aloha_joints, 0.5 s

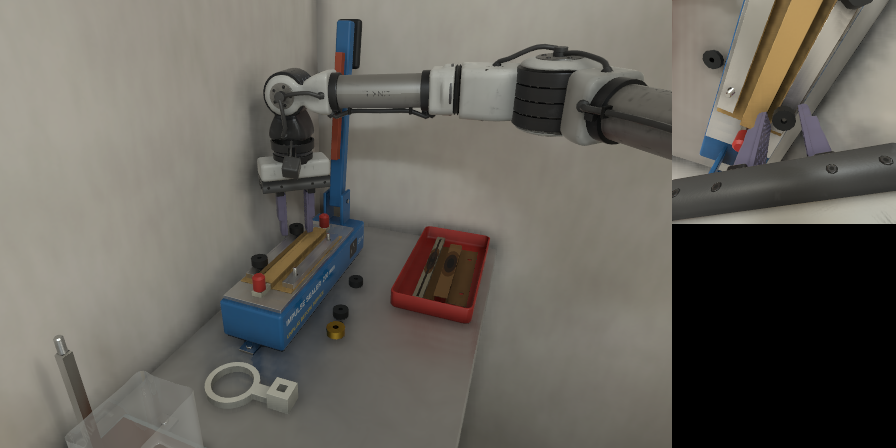R joints 36 92 -94 66 -86 87 -122, 882 -37 95, 0 0 -100, 48 88 0, 33. Torso joints 686. Base. Camera 345 405 428, 64 -64 -43, -71 -71 0
[0.627, 1.606, -1.647, 1.144, -1.508, 1.518, -2.133, 0.30, 0.686, 0.000, 0.000, 0.000]

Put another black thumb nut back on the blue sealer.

[0.793, 1.670, -1.635, 1.402, -1.468, 1.524, -1.285, 0.30, 0.686, 0.000, 0.000, 0.000]
